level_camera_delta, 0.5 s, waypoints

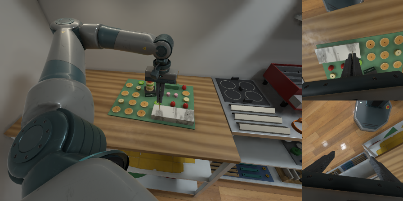R 463 339 19, 0 100 0, -68 0 73, 128. L 41 446 466, 0 100 0, -98 0 21, 3. Base. Head 47 44. Camera 577, 0 70 72, 100 0 0

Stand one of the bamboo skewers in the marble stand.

R500500500500500500500 L500508500500500500497 B500500500 E500500
